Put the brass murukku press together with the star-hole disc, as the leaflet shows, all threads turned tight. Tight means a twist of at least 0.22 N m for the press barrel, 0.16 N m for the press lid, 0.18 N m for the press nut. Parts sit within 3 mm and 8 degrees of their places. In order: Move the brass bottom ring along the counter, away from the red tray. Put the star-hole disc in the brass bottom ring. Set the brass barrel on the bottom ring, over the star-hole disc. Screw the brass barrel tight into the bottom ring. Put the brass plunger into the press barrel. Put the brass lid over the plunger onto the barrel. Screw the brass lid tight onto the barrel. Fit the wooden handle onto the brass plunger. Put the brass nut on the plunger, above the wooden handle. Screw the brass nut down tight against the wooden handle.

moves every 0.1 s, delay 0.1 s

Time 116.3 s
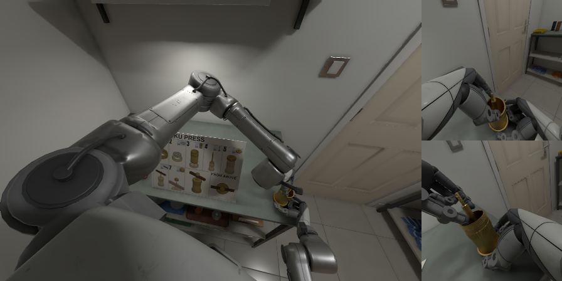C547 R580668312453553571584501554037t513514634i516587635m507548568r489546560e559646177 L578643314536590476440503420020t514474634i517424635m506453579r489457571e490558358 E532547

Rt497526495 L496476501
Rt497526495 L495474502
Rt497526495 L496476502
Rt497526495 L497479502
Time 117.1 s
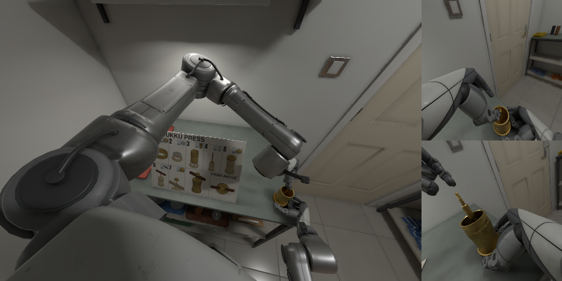C547 R580668312453553571584501554037t513514634i516587635m507548568r489546560e559646177 L576628315536590476440503420020t514474634i517424635m507453580r489457571e486546360 E532547

Rt497526495
Rt497526495 Li500499500
Rt497526495 Lt499506501i501492502m499500509
Rt496526495 Lt497518502i502483502m498491530
Rt496526495 L499499499t495528500i505474501m499461549
Rt496526495 Lt496528497i506477498m499447542
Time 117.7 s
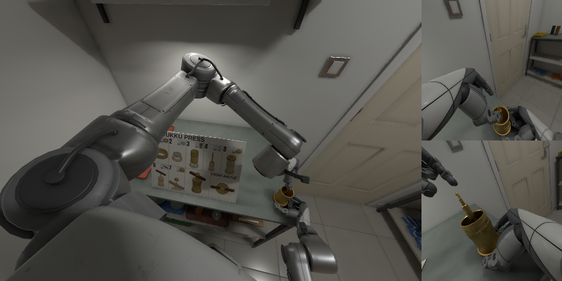C547 R580668312453553571584501554037t513514634i516587635m507548568r489546560e559646177 L576628315536590476440503420032t513482636i518414637m506453594r489457571e486546360 E532547

Rt496526495 Li507483497m502453520
Rt496526495 Lm502473503
Rt496526495 Li502494498m501485500
Rt496526495 Lt500501500
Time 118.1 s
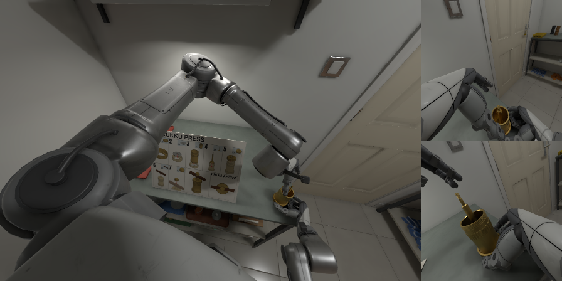C547 R580668312453553571584501554037t513514634i516587635m507548568r489546560e559646177 L576628315536590476440503420100t509509633i525391636m506395635r489457571e486546360 E532547

Rt496526495
Rt496526495 L498495501t501493501i500499499m500504500
Rt496526495 L495484505499500499500t502490501i500502499m500509500
Rt496526495 L490472511499500497500t502488501i500504499m500511500
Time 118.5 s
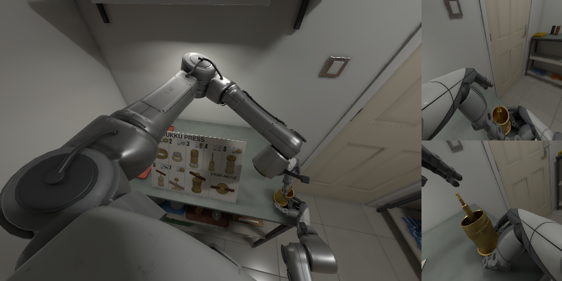C547 R580668312453553571584501554037t513514634i516587635m507548568r489546560e559646177 L576627316536590476440503420097t509506634i525393637m507391635r489457571e484544360 E532547

Rt496526495 L482464519499500495500t501495500i500507499m500510500
Rt496526495 L475459526498499494500t501495500i500503500m500504500e453471507
Rt496526495 L468459530498495493500i500504500m500503500e444471506
Rt496526495 L464460531499489494500i501500500m500501500
